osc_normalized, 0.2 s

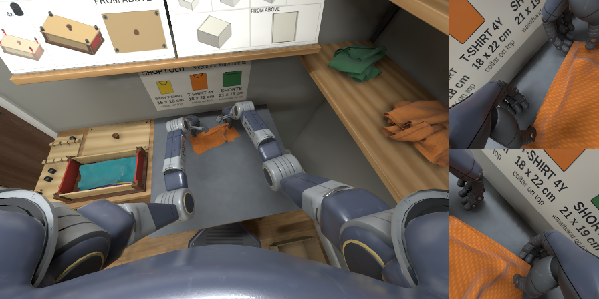R 661 -15 28, 0 0 -100, 91 42 0, 29, tips 14 25 124, 21 69 125, 4 69 125, -13 69 122, -28 71 109. L 618 153 17, 8 -1 -100, -99 13 -8, 35, tips 15 -20 124, 21 -69 125, 4 -69 125, -13 -70 122, -28 -72 109. Base. Head 0 60. Camera 101 0 724, 50 0 -87, 0 -100 0

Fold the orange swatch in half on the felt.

[-0.016, 0.002, 0.054, 0.000, 0.000, 0.000, 0.38, 0.000, 0.000, 0.000, 0.000, 0.000, 0.000, 0.000, 0.000, 0.000, 0.000, 0.000, 0.000, 0.000, 0.000, 0.000, 0.000, 0.000, 0.000, 0.000, 0.000, 0.000, 0.23, 0.003, -0.007, -0.001, 0.000, 0.000, 0.000, 0.000, 0.000, 0.000, 0.000, 0.000, 0.000, 0.000, 0.000, 0.000, 0.000, 0.000, 0.000, 0.000, 0.000]
